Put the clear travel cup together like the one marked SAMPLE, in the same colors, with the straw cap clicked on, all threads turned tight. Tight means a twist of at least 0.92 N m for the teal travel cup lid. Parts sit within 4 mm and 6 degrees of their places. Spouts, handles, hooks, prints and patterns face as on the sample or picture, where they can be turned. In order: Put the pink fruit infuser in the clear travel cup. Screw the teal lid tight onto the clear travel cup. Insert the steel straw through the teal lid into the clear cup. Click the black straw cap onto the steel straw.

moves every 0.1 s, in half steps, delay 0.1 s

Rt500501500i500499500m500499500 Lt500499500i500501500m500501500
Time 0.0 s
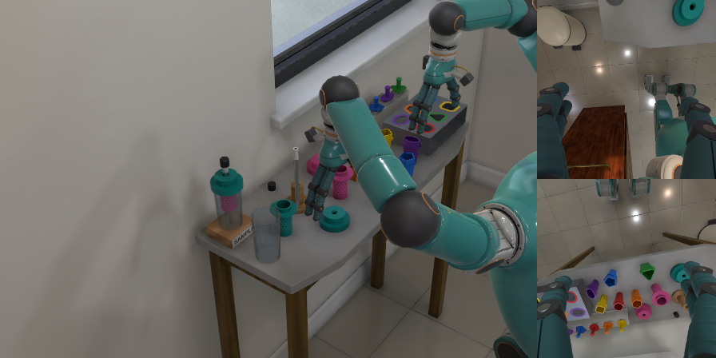C535 R583716618500600500427500432126t500425646i512574647m488574647e641678662 L522720551499600499573501568126t500575645i512426647m488426647e545682483

R508506512t500509500i500491500m500491500 L502498508498494492500t500491500i500509500m500509500
R520516530t500512500i500488500m500488500 L507494519495484480500t500488500i500512500m500512500
R534528550500498500500t500511500i500489500m500489500 L511492533494478472500t500489500i500511500m500511500
R546536567t500508499i500490499m500490499 L515488542493478470500t500491500i500511500m500511500e485480553
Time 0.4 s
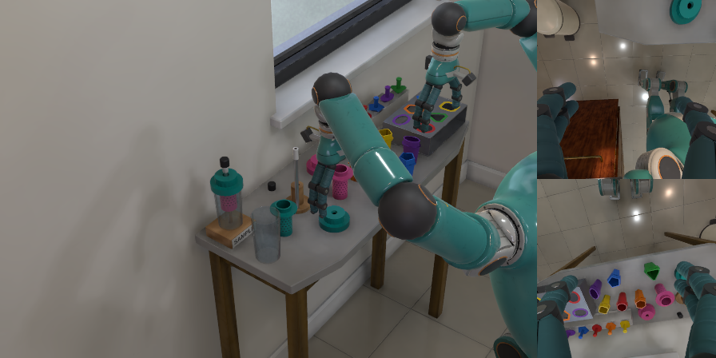C535 R586718622500600500427500432112t500435646i512564647m488564647e643679664 L523720553509600498567496574113t500566646i512436647m488436647e545680486

R552540575500498500500t500507500i500489500m500489500 L518486549496478471500t500493500i500511500m500511500e482484557
R553540577t500506500i500489500m500489500 L521488556496476471500t500494500i500504500m500504500e480488558
R553540577t500506500i500488500m500488500 L523488560495476469500t500494500i500504500m500504500e477494559
R553542577500498500500t500507500i500489500m500489500 L522490558495478469500t500499500i500500499m500500499e475502556
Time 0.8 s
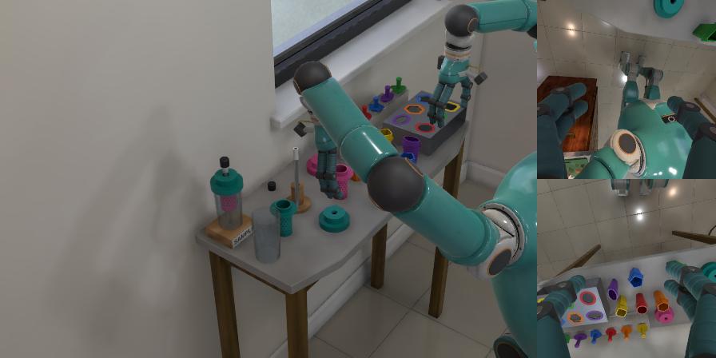C535 R599728641500600500428500431089t500444646i512550647m488550647e662689677 L529716567534594497549485586094t500556646i512445647m488445647e540676502

R555542576t500507500i500496500m500496500 L522496558493478470500t500495501i500509500m500509500e475508551
R555540576t500508500i500495500m500495500 L523500560493476470500t500500499i500503500m500503500e473514546
R553540577t500509500 L522506558496476471500t500498499i500502500m500502500e472518539
R553542577502498499500t500498500i500499500m500499500 L521514556496476471500t500485499i500510500m500510500e471524533
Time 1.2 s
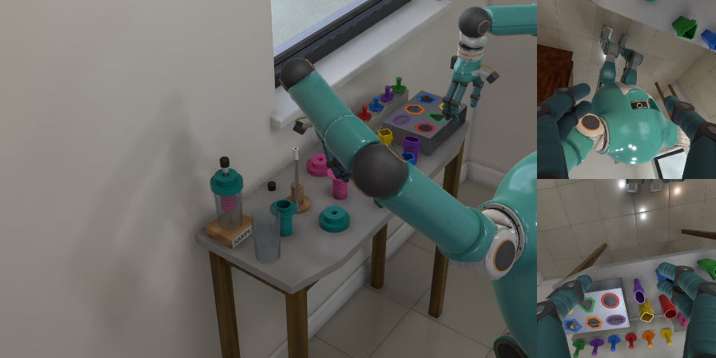C535 R609736655499600500428499430076t500451646i512544647m488544647e675695682 L533716578552585499532481593087t500554646i512450647m488450647e536677510

R553542577t500507499i500491499m500491499 L521520556495476469500t500499500i500499500m500499500e472526530
R553542577499498498500t500501500i500498500m500498500 L521524556495478469500t500501500e476524529
R552540575499498498500t500504500i500499500m500499500 L521526554496478471500i500494500m500494500e477526526
R552540575t500505500i500498500m500498500 L522528554496476471500e477528522
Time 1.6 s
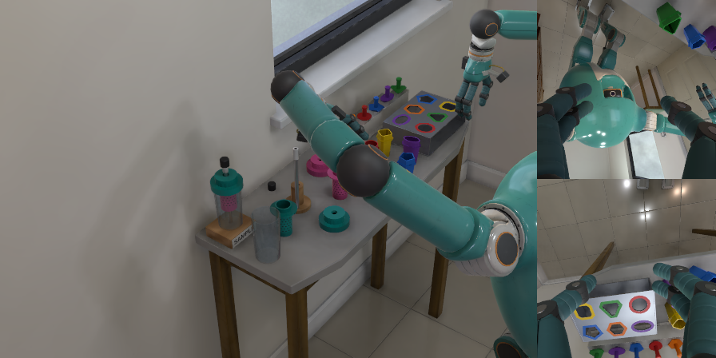C535 R621745672500600499430499429066t500456646i512539646m488539646e692702682 L539720591569572506512480597083t500551646i512451647m488451647e530682518

R546536567t500502500i500502500m500502500 L522528554495476469500e478530519
R538528553502498499500 L522528554495476469500e481526520
R524518533 L520528553494476472500e485522520
L522530552494478472500e487522519
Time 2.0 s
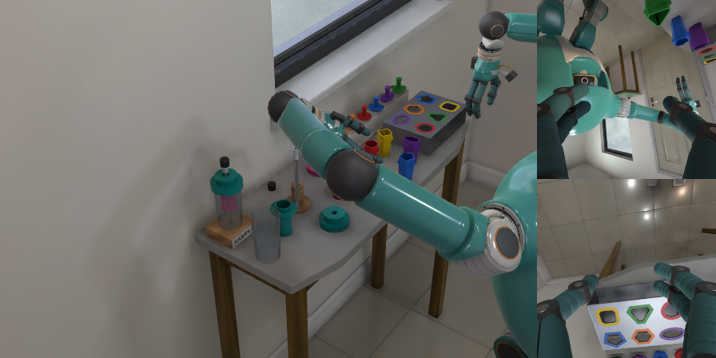C535 R630752685500600500430500428065t500458646i512540647m488540647e703706680 L544726603581556517490485598086t500552646i512449647m488449647e525688523

R501502502 L521530550495478469500e483530516
L519528546495476469500e483530510
L516524539496476471500e486526502
L513518529496476471500
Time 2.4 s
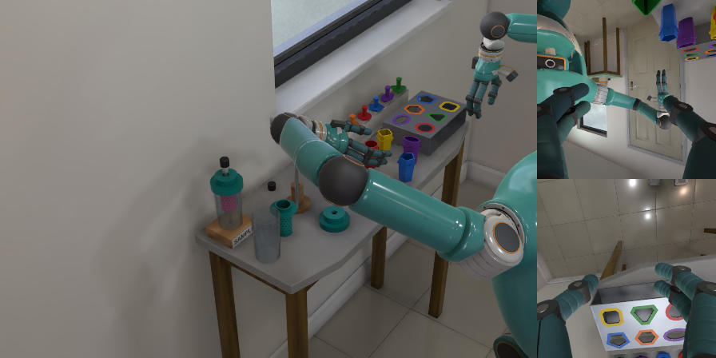C535 R631753686500600500431500428066t500458646i512541647m488541647e704706680 L549732615588535531469495595086t500552646i512449647m488449647e521695527

L508512518494482478500
hold
hold
hold
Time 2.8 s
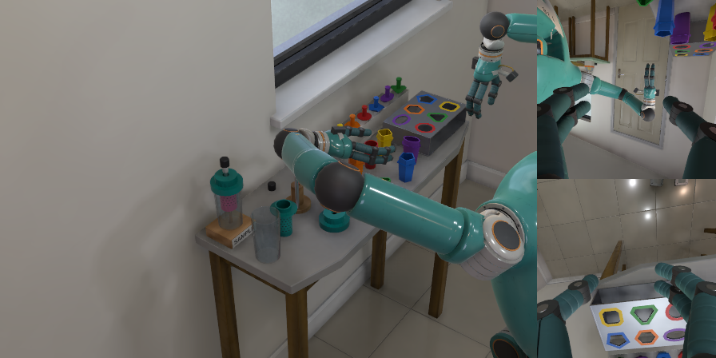C535 R631753686501600500430500428066t500458646i512541647m488541647e704707680 L550734617589528537461501592086t500552646i512449647m488449647e520697526

B501502503
B503506509
B505512518
R497500499500500500500 B507518528
B510523536
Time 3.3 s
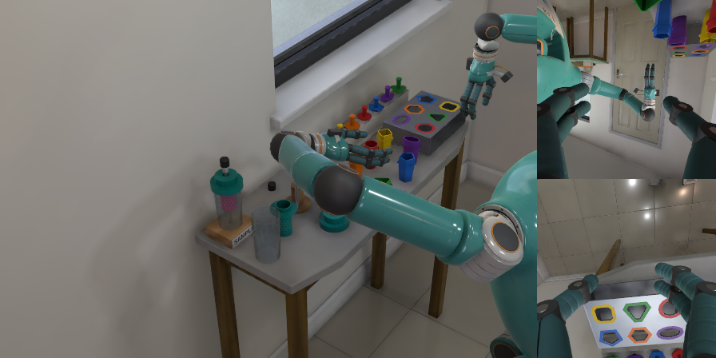C535 R625753685500600500432500426066t500458646i512541647m488541647e698707680 L546734614587528539459500591086t500552646i512449647m488449647e519697522

B512528543
B513532549
B513534553
L499500498 B514536555
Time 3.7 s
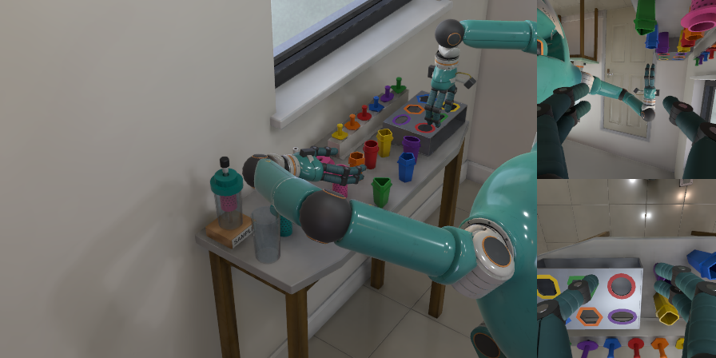C535 R592753674500600500444500417066t500458646i512541647m488541647e661707680 L524734592581528552446500584086t500552646i512449647m488449647e510697494

B514536556
B514536555
B513534553
B513532550
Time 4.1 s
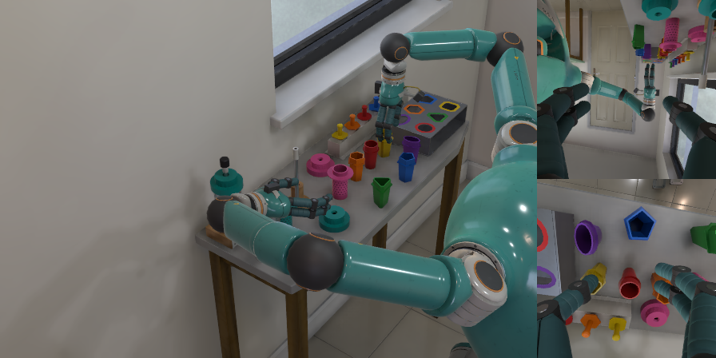C535 R556753656500600500459500409066t500458646i512541647m488541647e624707674 L504734564571528565433500574086t500552646i512449647m488449647e506697465

B511528544
B510524537
B508519529
B505513521
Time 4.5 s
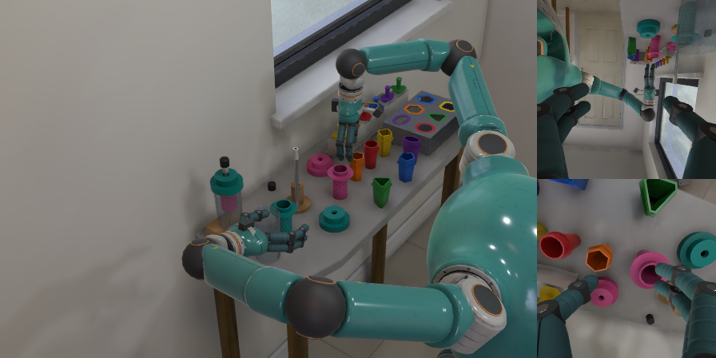C535 R534753641500600500469500405066t500458646i512541647m488541647e603707667 L492734543563528573424500565086t500552646i512449647m488449647e506697449

B503507512
hold
hold
hold
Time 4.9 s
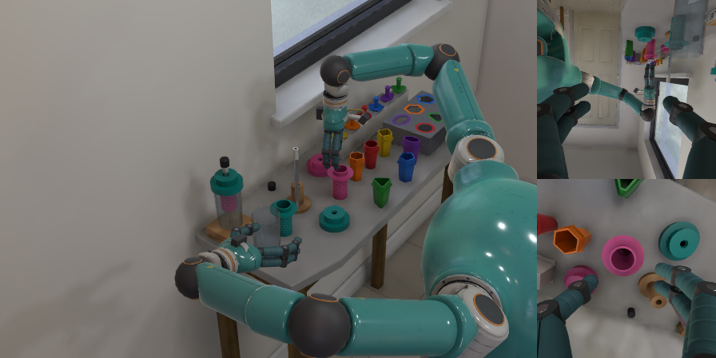C535 R527753634500600500473500404066t500458646i512541647m488541647e594707664 L489734535560528575422500562086t500552646i512449647m488449647e506697442

hold
hold
R500512500
R500524500
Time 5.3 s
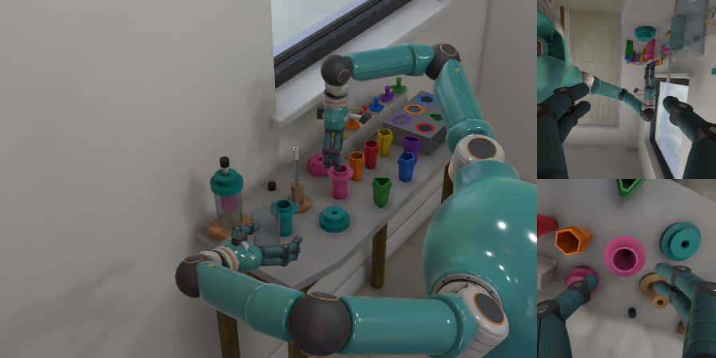C535 R527753635500600500473500404066t500458646i512541647m488541647e594707664 L489734535560528575422500562086t500552646i512449647m488449647e506697442

R500528500
R500526500
R500516500
R500506500
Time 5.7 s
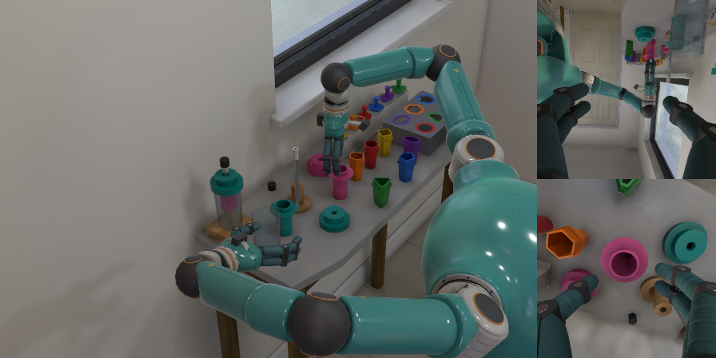C535 R527758635500600500473500404066t500458646i512541647m488541647e595708665 L489734535560528575422500562086t500552646i512449647m488449647e506697442

hold
hold
R507506501t500504500i500496500m500496500
R513514500t500505500i500495500m500495500
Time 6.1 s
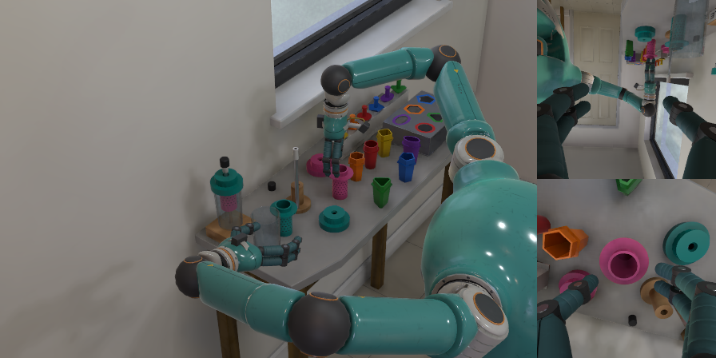C535 R527759635500600500473500404066t500458646i512541647m488541647e595708665 L489734535560528575422500562086t500552646i512449647m488449647e506697442

R513516500
R510516502t500505500i500495500m500495500
R505514502t500505500i500495500m500495500
R503510501t500505500i500495500m500495500
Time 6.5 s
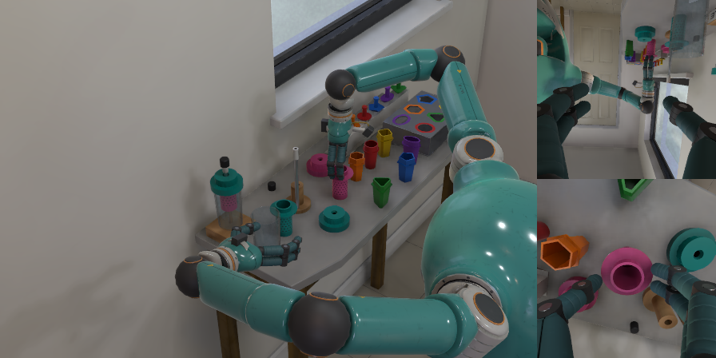C535 R530763635500600500473500404055t500463646i512536647m488536647e598709665 L489734535560528575422500562086t500552646i512449647m488449647e506697442

R500506500t500505500i500495500m500495500
Rt500505500i500495500m500495500
Rt500505500i500495500m500495500
Rt500505500i500495500m500495500
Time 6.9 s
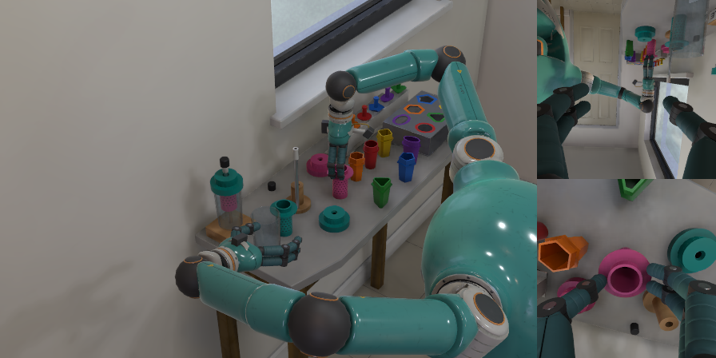C535 R530763635500600500474500404046t500468646i512531647m488531647e598709665 L489734535560528575422500562086t500552646i512449647m488449647e506697442

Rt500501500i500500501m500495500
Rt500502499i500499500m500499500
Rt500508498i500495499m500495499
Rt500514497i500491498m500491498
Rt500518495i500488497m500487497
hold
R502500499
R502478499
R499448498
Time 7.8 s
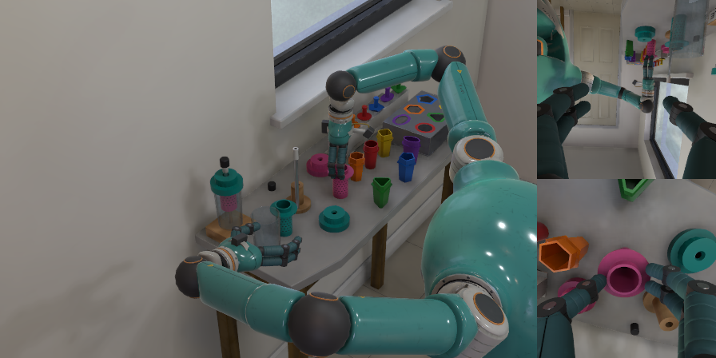C535 R530763635500600500474500404045t500468646i512530647m488530647e598709665 L489734535560528575422500562086t500552646i512449647m488449647e506697442

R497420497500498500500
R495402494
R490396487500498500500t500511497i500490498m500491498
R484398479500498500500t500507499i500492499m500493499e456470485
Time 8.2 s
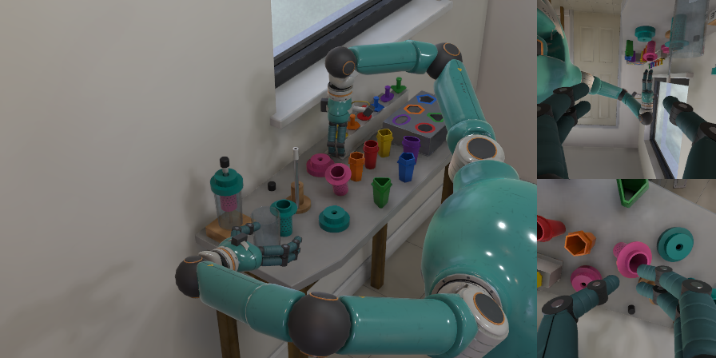C535 R528742633500600500475500403016t500485641i512518644m488517644e593705664 L489734535560528575422500562086t500552646i512449647m488449647e506697442

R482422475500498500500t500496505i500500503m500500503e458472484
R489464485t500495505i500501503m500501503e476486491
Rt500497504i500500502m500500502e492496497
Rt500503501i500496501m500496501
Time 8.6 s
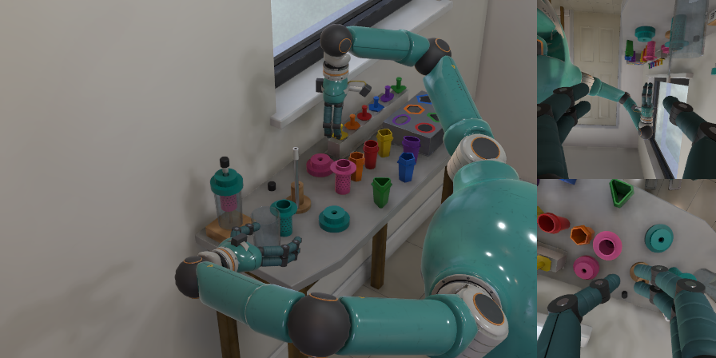C535 R526732630500600500475500403016t500483645i512517646m488516646e588701662 L489734535560528575422500562086t500552646i512449647m488449647e506697442

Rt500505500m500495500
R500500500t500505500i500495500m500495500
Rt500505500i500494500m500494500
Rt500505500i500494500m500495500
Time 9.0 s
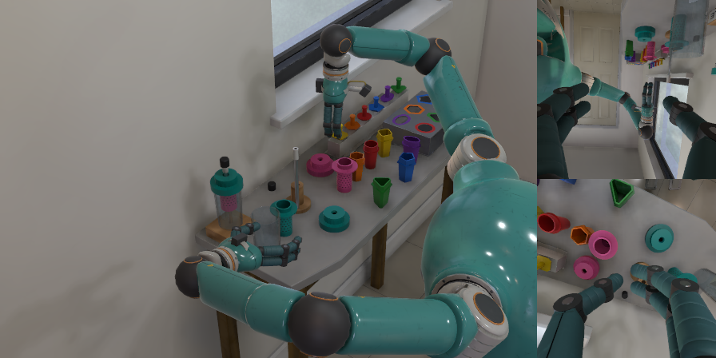C535 R526732630500600500475500403007t500488645i512512647m488511647e588701662 L489734535560528575422500562086t500552646i512449647m488449647e506697442

Rt500500501i500501500m500501500
R502510504500490500500t500488500i500511500m500512500
R507522510500476500500t500479500i500520500m500521500
R510536517500468500500t500473500i500526500m500527500
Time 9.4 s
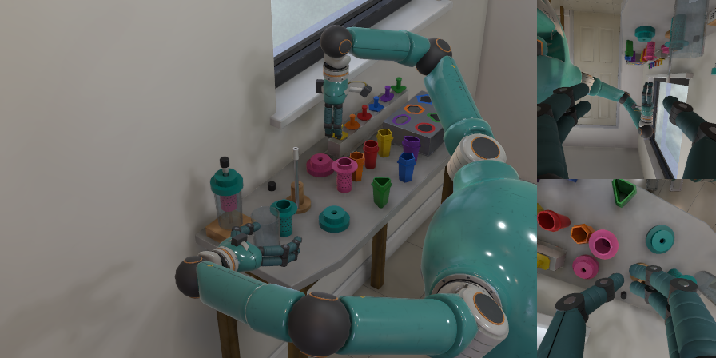C535 R526733631500600500481500402012t500485646i512514647m488514647e588702662 L489734535560528575422500562086t500552646i512449647m488449647e506697442

R513548523500466500500t500479500i500522500m500522500
R514558526500464500500
R518562529500464500500
R518560529500466500500
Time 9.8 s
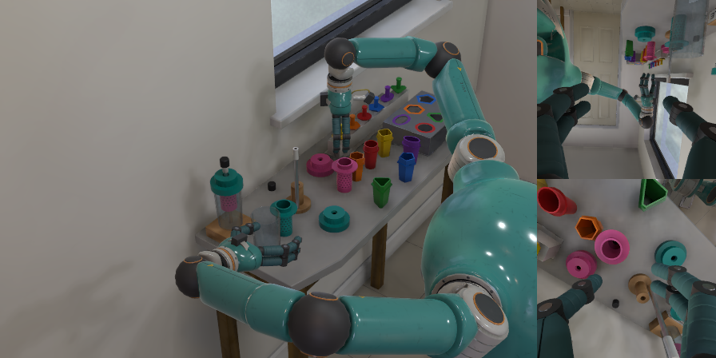C535 R529744636500600500507500400059t500462646i512538647m488538647e595705664 L489734535560528575422500562086t500552646i512449647m488449647e506697442

R514556526500466500500
R513548523500466500500
R510538517500466500500
R507522510501476502500
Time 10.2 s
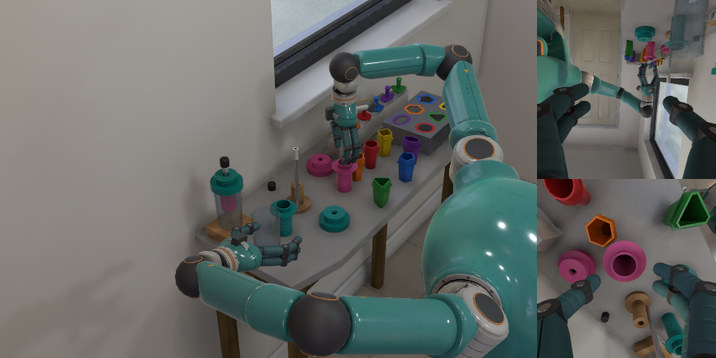C535 R533756641500600500532500405061t500461646i512539647m488539647e602708665 L489734535560528575422500562086t500552646i512449647m488449647e506697442

R502508504
hold
hold
R500510500t500502500i500498500m500498500
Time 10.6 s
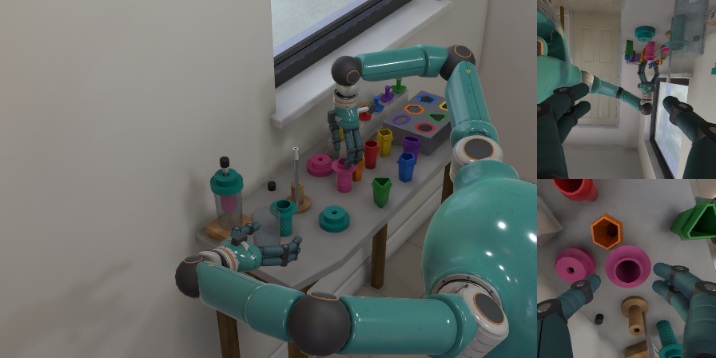C535 R533757642499600500539500408061t500461646i512539647m488539647e604709665 L489734535560528575422500562086t500552646i512449647m488449647e506697442

R502518499t500505500i500495500m500495500
R502520499
R500516500t500505500i500495500m500495500
R498514501t500505500i500495500m500495500
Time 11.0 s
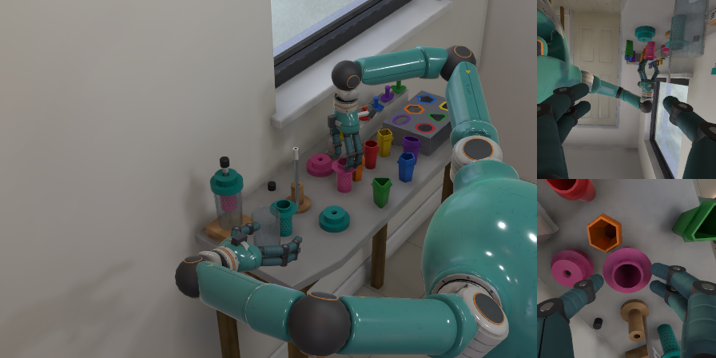C535 R533761642499600500539500408053t500465646i512535647m488535647e604709665 L489734535560528575422500562086t500552646i512449647m488449647e506697442

R500512500t500506500i500495500m500495500
Rt500506500i500495500m500494500
Rt500506500i500494500m500494500
Rt500506500i500495500m500494500
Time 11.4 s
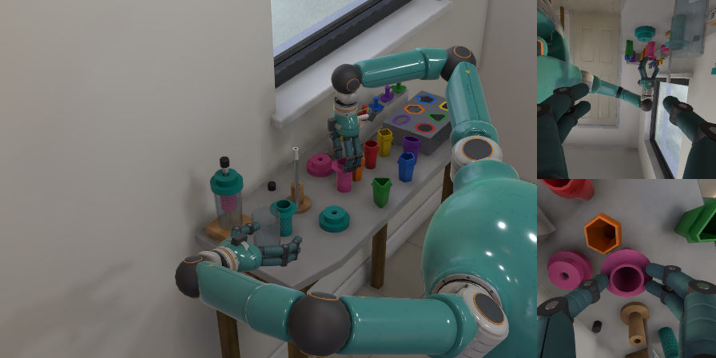C535 R533763642500600500539500408042t500471646i512530647m488529647e605709665 L489734535560528575422500562086t500552646i512449647m488449647e506697442

Rt500506500i500494500m500494500
Rt500506500i500494500m500494500
Rt500502499i500499499m500499499
Rt500508497i500495498m500495498
Rt500514495i500491497m500491497
R500496500t500517494i500488497m500487497
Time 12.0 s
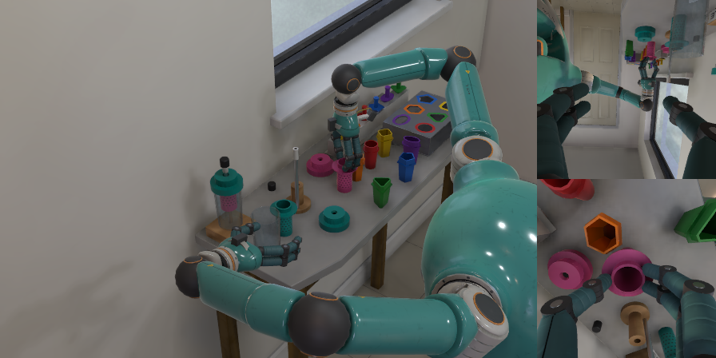C535 R533763642499600500539500408033t500475646i512526646m488525647e605709665 L489734535560528575422500562086t500552646i512449647m488449647e506697442

R500472500500494500500i500488497m500487497
R499444498500488500500i500487497
R497416495500482500500
R493398490500478500500
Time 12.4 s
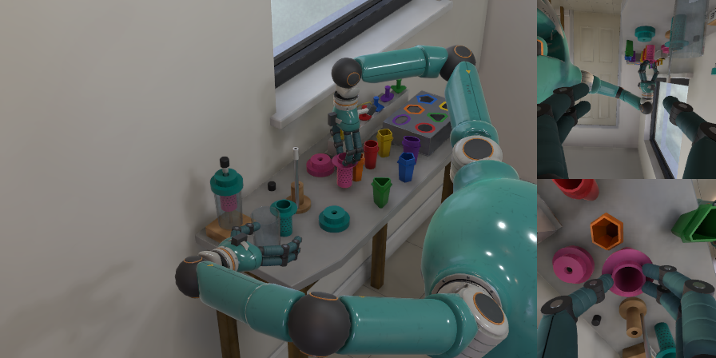C535 R533757642499600500543500410032t500476645i512525646m488524647e604709665 L489734535560528575422500562086t500552646i512449647m488449647e506697442

R487392482499478498500e455476492
R479396474499478498500e444470488
R467408458502476499500
R455428441502476499500
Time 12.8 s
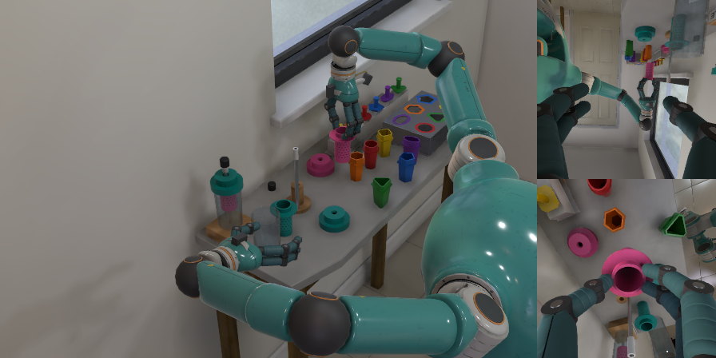C535 R529732637500600499559500419031t500476645i512525647m488524647e591702662 L489734535560528575422500562086t500552646i512449647m488449647e506697442

R442454426500476500500e415468469
R436480417500478500500e419466462
R431496413500478500500e419472458
R430504411500478500500e420480455
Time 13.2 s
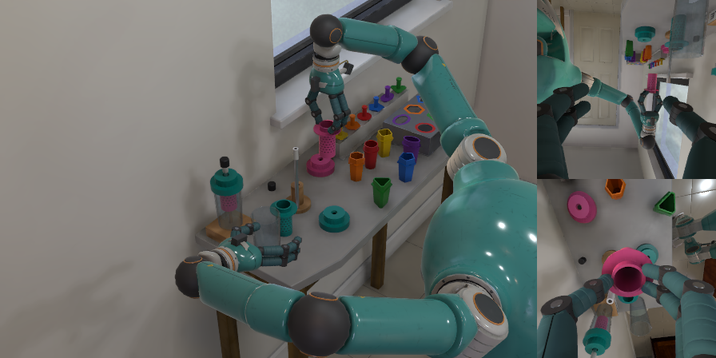C535 R518723623500600500571500430031t500476645i512525647m488524647e577697657 L489734535560528575422500562086t500552646i512449647m488449647e506697442

R431508413500476500500e426476448
R431508413499476503500e430478444
R433510412499478503500e428486439
R433510412498478501500e425494433
